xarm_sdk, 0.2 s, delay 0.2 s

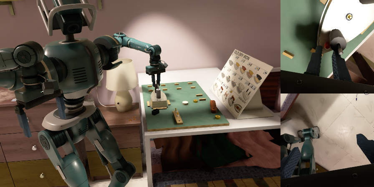R 307 -370 275, 0 0 -100, 0 -100 0, 110. L 198 457 104, 0 1 -100, -52 -85 -1, 21. Base. Camera 901 -714 603, -53 76 -38, 83 56 -6
right.set_servo_cartesian([307.1, -369.6, 275.3, 179.9, 0.0, 0.0])
right.set_gripper_position(850)
left.set_servo_cartesian([198.0, 457.2, 103.6, -179.6, 0.0, -31.5])
left.set_gripper_position(160)
base.move(0.0, 0.0, 0.0)

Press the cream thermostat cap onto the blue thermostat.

right.set_servo_cartesian([307.1, -369.7, 275.2, 179.9, 0.0, 0.0])
left.set_servo_cartesian([220.3, 455.6, 173.5, -179.7, 0.0, -31.5])
